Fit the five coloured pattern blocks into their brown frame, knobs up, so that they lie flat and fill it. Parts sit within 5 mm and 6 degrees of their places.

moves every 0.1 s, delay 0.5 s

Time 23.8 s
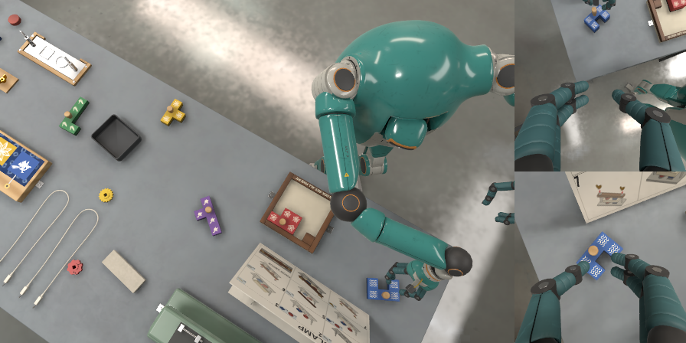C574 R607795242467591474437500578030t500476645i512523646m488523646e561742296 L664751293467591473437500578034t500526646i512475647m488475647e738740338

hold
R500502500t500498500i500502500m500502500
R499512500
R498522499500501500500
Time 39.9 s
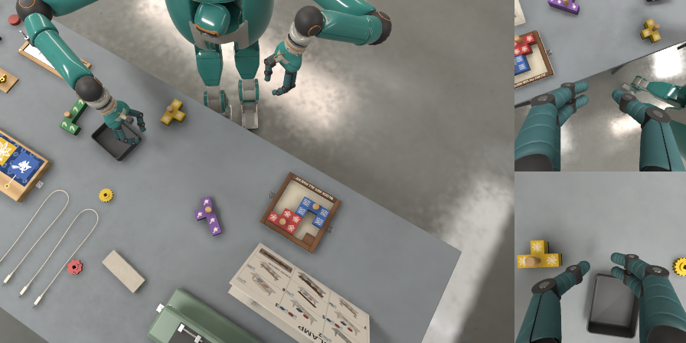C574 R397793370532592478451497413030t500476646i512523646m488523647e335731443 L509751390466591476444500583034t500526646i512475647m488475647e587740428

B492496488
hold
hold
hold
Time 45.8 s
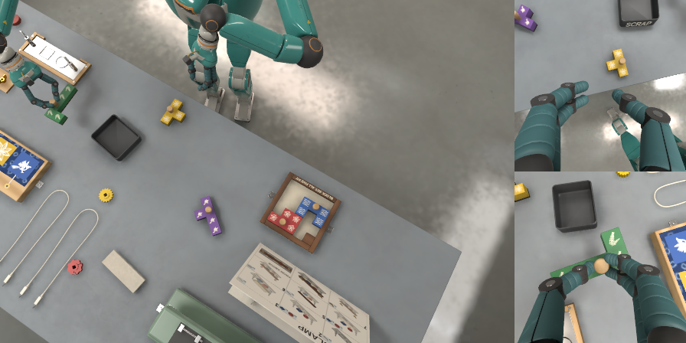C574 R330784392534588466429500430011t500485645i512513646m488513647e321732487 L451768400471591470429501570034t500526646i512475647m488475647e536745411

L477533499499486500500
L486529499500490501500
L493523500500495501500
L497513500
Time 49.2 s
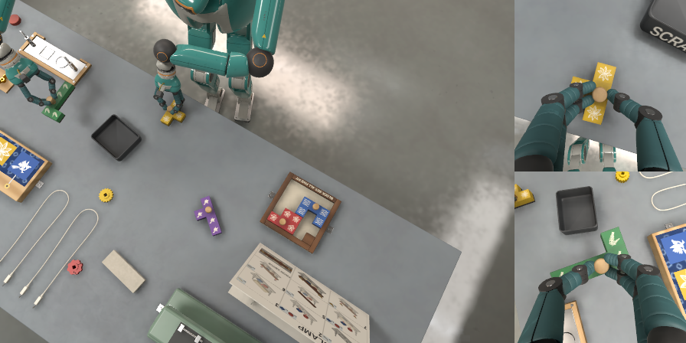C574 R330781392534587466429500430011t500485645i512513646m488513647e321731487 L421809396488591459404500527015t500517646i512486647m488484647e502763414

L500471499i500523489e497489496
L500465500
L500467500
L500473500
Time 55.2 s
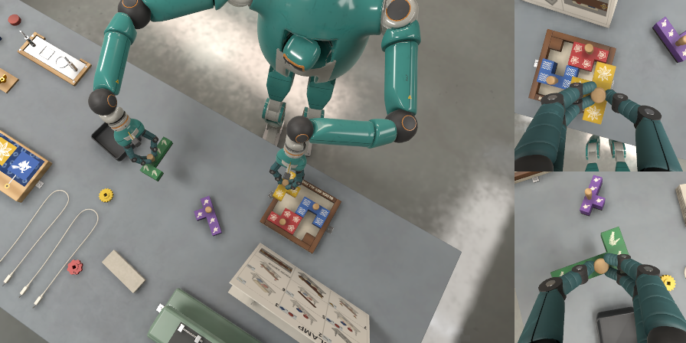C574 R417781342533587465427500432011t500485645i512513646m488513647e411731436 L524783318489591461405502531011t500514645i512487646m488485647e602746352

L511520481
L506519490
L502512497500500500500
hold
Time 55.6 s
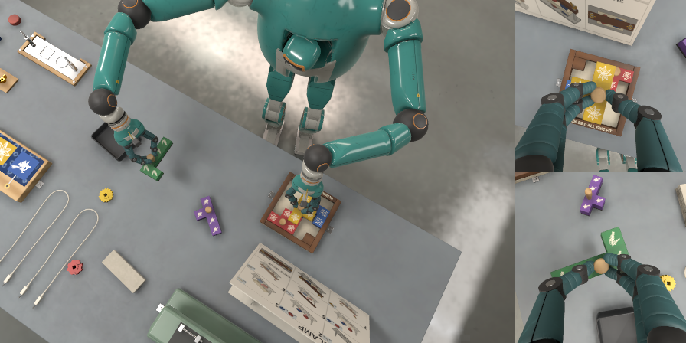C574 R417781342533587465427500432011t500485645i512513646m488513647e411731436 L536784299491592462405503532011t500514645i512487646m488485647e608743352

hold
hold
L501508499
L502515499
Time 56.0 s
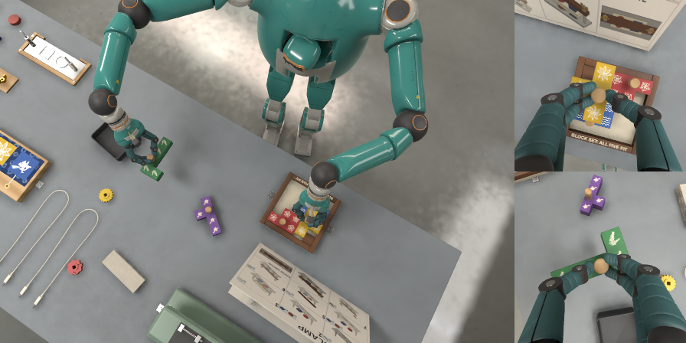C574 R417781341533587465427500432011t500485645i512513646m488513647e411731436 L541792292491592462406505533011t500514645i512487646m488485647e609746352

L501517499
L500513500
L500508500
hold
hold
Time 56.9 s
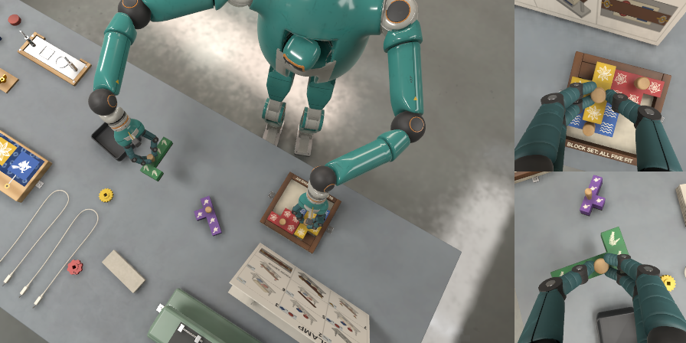C574 R417781341533587465427500432011t500485645i512513646m488513647e411731436 L541800292492592463406505533011t500514645i512487646m488485647e609750353

L501509501
L500510501
L500511500
L500510500e498509502
L500508500
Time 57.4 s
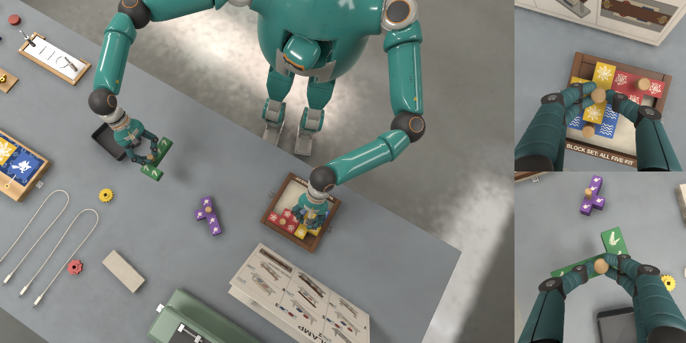C574 R417781342533587465427500432011t500485645i512513646m488513647e411731436 L541800291491592462406505533011t500514645i512487646m488485647e609750353

L500505500
L500501500
hold
hold
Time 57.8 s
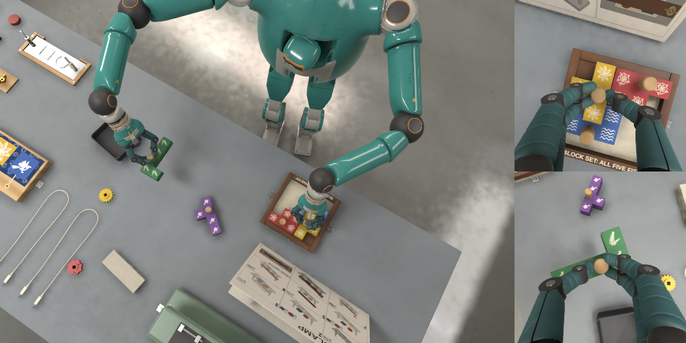C574 R417781342533587465427500432011t500485645i512513646m488513647e411731436 L541805291492592462406505533011t500514645i512487646m488485647e609752354

L500500500t500486495i500513495m500514495
Lt500501500i500501500m500501500
Lt500501500i500499500m500499500
Lt500502500i500497500m500497500
Lt500503499i500496499m500496499
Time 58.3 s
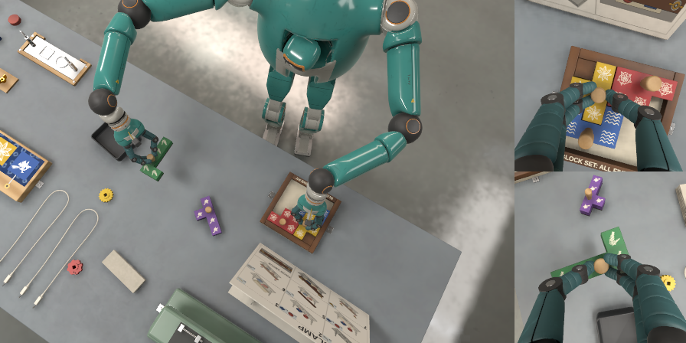C574 R417781342533587465427500432011t500485645i512513646m488513647e411731436 L541807291491592462406505533011t500514645i512487646m488485647e609754354

Lt500507500i500492500m500493500
Lt500507500i500492500
Li500495500m500496500
hold
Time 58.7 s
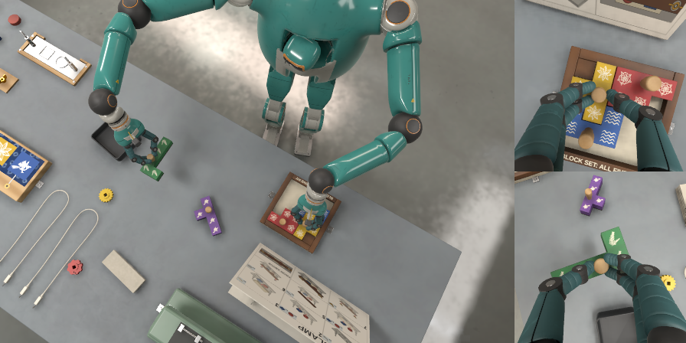C574 R417781342533587465427500432011t500485645i512513646m488513647e411731436 L541807291491592462406505533015t500516645i512485647m488484647e609754354

hold
hold
hold
R512497492500505500500 L500486500t500509500i500491500m500491500
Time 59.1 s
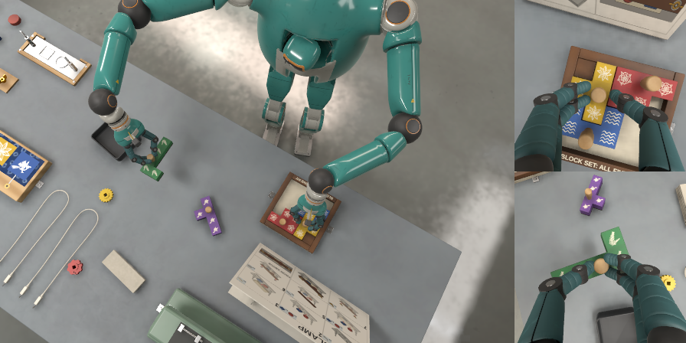C574 R417781342533587465427500432011t500485645i512513646m488513647e411731436 L541807291491592462406505533028t500523645i512478647m488478647e609754354

R525494483500510500500 L501472500t500515500i500485500m500485500
R536492476500513501500 L503460498
R543493473501516501500 L507456498
R548493472500518501500 L515453496
R548493474500518501500 L522455494
R550494476501518500500 L526457493
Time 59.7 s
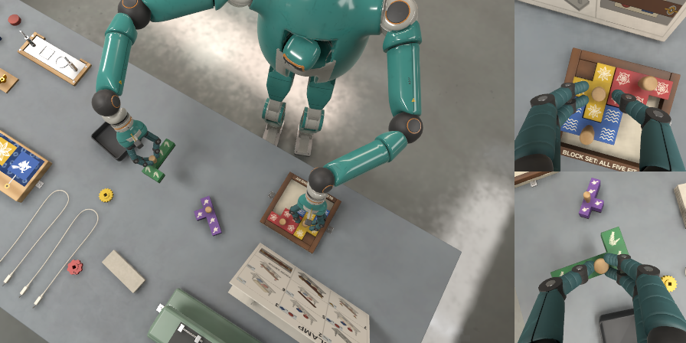C574 R420780339531587463423500436011t500485645i512513646m488513647e411731436 L541803291491592461406505533037t500528645i512474647m488473647e609753354

R552495478501518500500 L528458493
R552497481501518500500 L529460492
R553498484500518500500 L529460492
R555499486501518500500 L528464493
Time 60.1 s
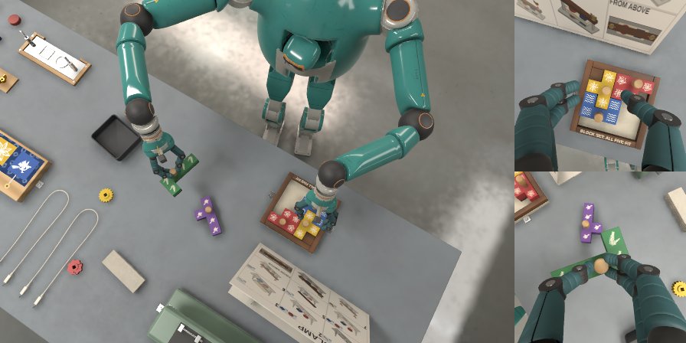C574 R439777328519588457410499456011t500485645i512513646m488513647e414730428 L546783290491592461406505532059t500539645i512463646m488462647e612743352

R554500488501518500500 L525470493
R555500489501519500500 L521477494
R555500491501519500500 L516483496
R556501493501518500500 L509490498
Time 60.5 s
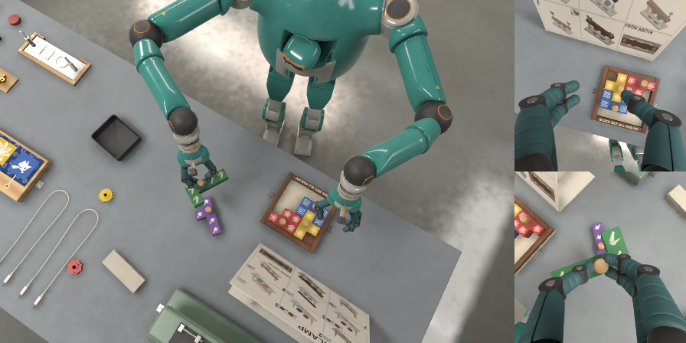C574 R459776319508589455402498478011t500485645i512513646m488513647e422729414 L557767288491592462406505533059t500539645i512462646m488462646e620734353

R556503495501518500500
R556505497501518500500
R555506499501518500500
R555508503502518500500
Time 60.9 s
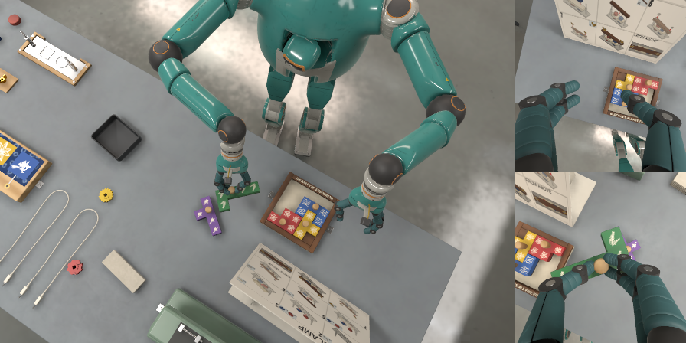C574 R486775314493589456401497510011t500485645i512513646m488513647e437729397 L569753285491592462406504533059t500539645i512462646m488462646e625727354

R554511506502517500500
R553515508501517500500
R550518509501518500500
R545520509501516500500
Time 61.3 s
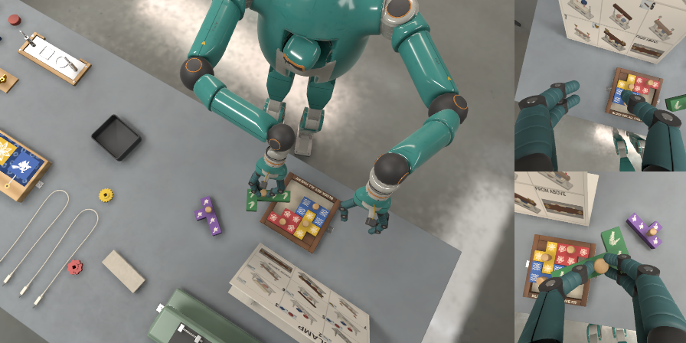C574 R510777312481590461407496536011t500485645i512513646m488513647e459729384 L570751284491592462406505532059t500539645i512462646m488462646e626725354

R538522509501514500500
R526522507500510500500
R515519504500505500500 L500500500
R506512501
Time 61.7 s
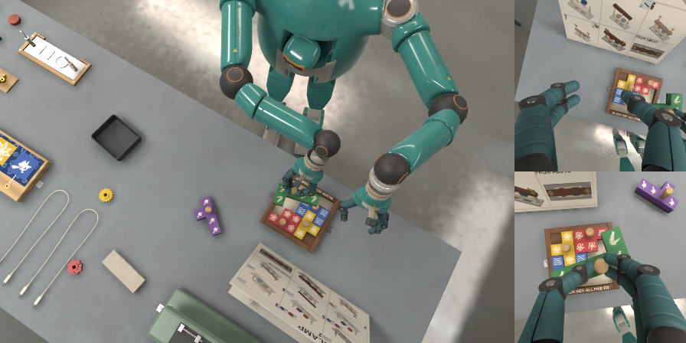C574 R531782315472591468418495557011t500485645i512513646m488513647e486730378 L570751285491592462406505532059t500539645i512462646m488462646e626725354

R502504500
hold
hold
R498507500500500499500
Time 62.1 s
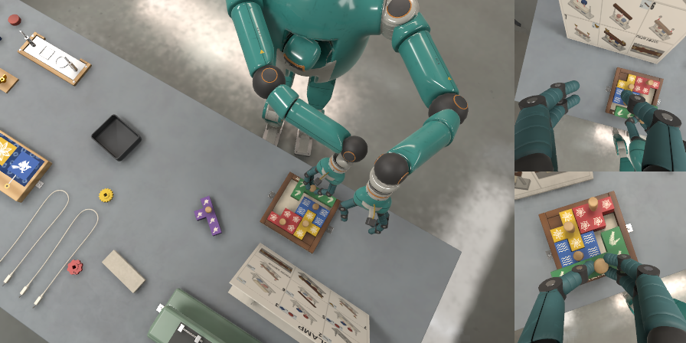C574 R547791319466591476432494573011t500485645i512513646m488513647e509735381 L570751285491592462406505532059t500539645i512462646m488462646e626725354

R497514500500500498500
R498516500500500498500
R500513500
R501508501
hold
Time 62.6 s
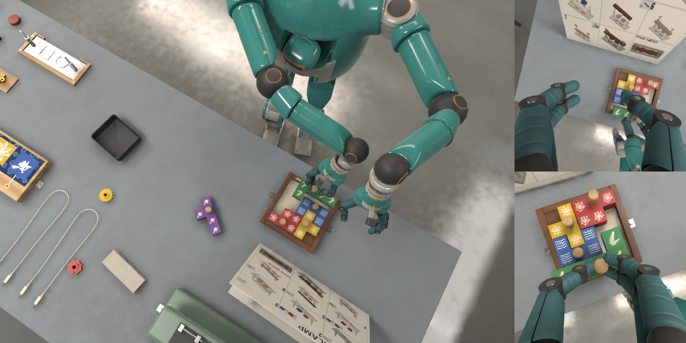C574 R549794319466591476433494574011t500485645i512513646m488513647e512736382 L570751285491592462406505532059t500539645i512462646m488462646e626725354

R500500500
hold
hold
R500500500
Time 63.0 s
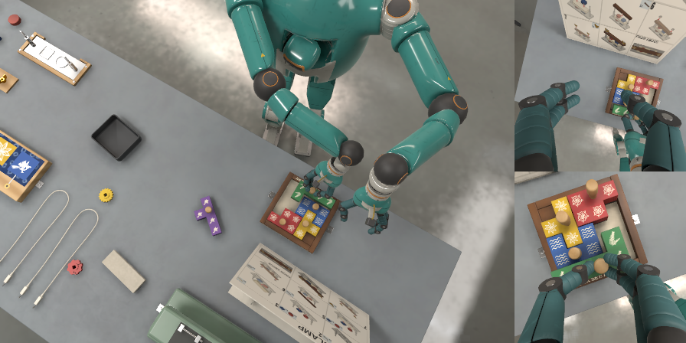C574 R548800319468592477433495574011t500485645i512513646m488513647e510740381 L570751284491592462406505532059t500539645i512462646m488462646e626725354

R500502500499500500500
R500506500
R500509500
R500510500
R500510500
R500509500
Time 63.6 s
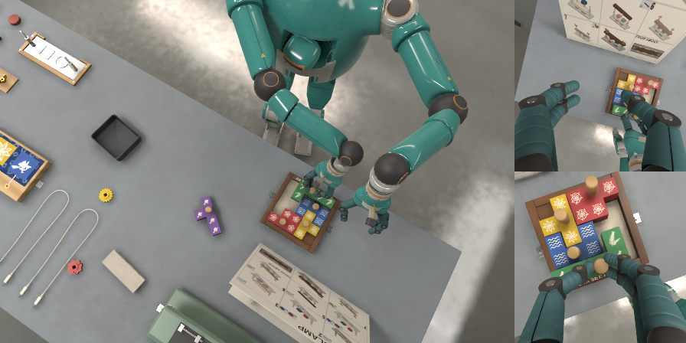C574 R548801319468592476433496574011t500485645i512513646m488513647e510740382 L570751285491592462406505532059t500539645i512462646m488462646e626725354

R500506500
R502503500
R503502499
R503501499
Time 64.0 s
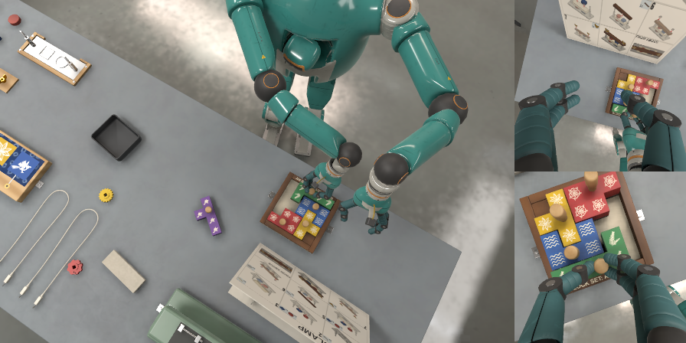C574 R548805319468592476433496574011t500485645i512513646m488513647e510742382 L570751284491592462406505532059t500539645i512462646m488462646e626725354

R502501500
hold
hold
R500501500t500521490i500482491m500481492
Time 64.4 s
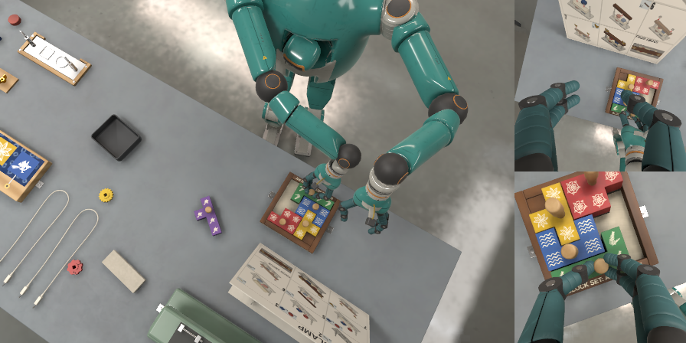C574 R549808319468592476433496574011t500485645i512513646m488513647e511744382 L570751285491592462406505532059t500539645i512462646m488462646e626725354

Rt500507498i500493498m500493498
Rt500499500i500501500m500501500
Rt500498500i500502500m500502500
Rt500497500i500503500m500503500
Rt500496500i500503500m500504500
Rt500493500i500507500m500509500
Rt500495500i500507500
Ri500505500m500505500
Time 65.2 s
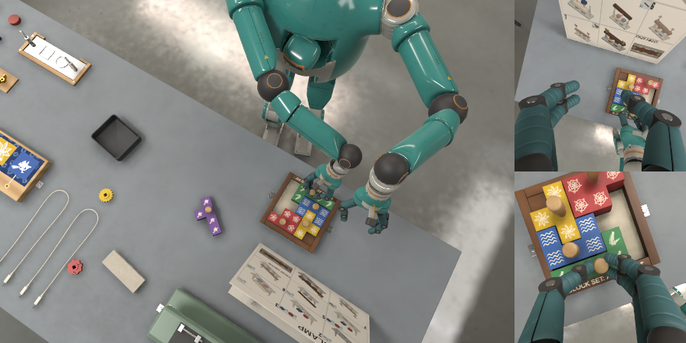C574 R549808319468592476433496574013t500484646i512514646m488514647e512744383 L570751285491592462406505532059t500539645i512462646m488462646e626725354

hold
R500497500
R500485500
R498471499500501500500
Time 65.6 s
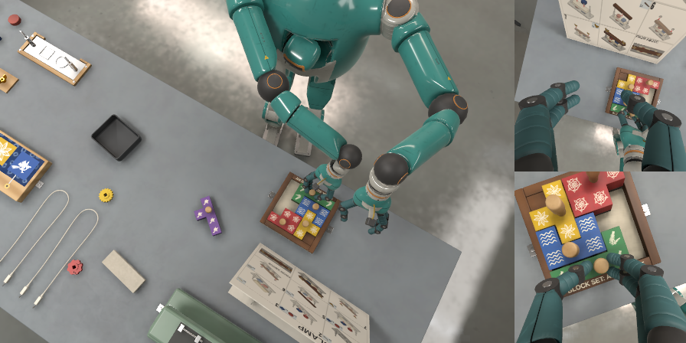C574 R549808319468592476433496574020t500480646i512517646m488517647e512744383 L570751284491592462406505532059t500539645i512462646m488462646e626725354

R488463498500502500500
R476462497499503501500
R462471495499504501500
R452482493499504501500
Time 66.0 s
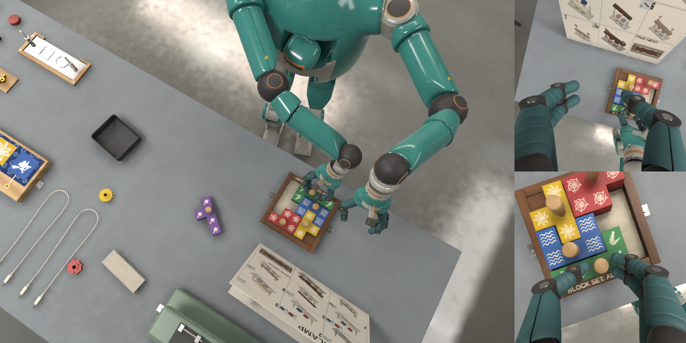C574 R549808319468592476433496574030t500476646i512523646m488524647e512744383 L570751285491592462406505532059t500539645i512462646m488462646e626725354

R447491492499505501500
R446495492499505501500
R446499492499505501500
R445501492499505501500
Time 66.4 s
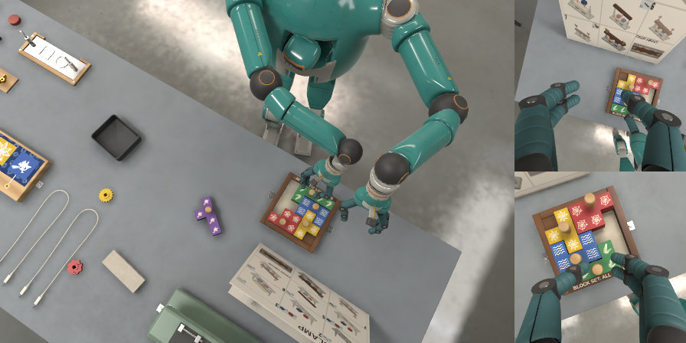C574 R546795318467591476434496575030t500476646i512523646m488524647e505736380 L570751285491592462406505532059t500539645i512462646m488462646e626725354

R446501492498504501500e464504506
R447501492498504501500
R446503492499505501500
R446504492499505501500
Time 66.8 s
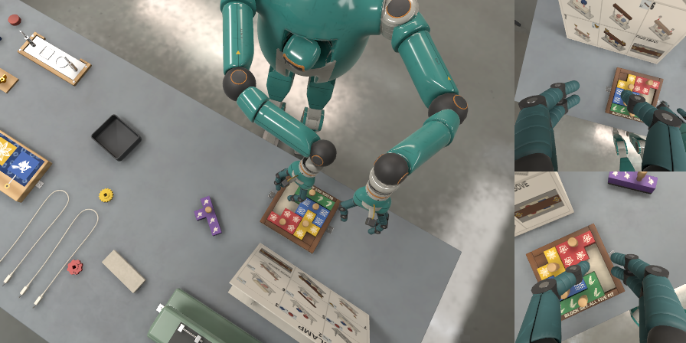C574 R522788315464590476440497580030t500476646i512523646m488524647e486733378 L570751284491592462406505532059t500539645i512462646m488462646e626725354

R447506491498504501500
R448509492498504501500
R453514493499504502500
R461517494499504502500
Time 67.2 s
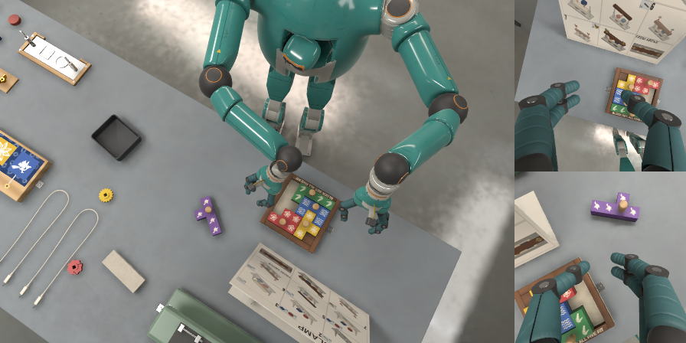C574 R498788311461589477446499584030t500476646i512523646m488524647e470734381 L570751285491592462406505532059t500539645i512462646m488462646e626725354

R474520496
R485519498499501500500
R494513499
hold
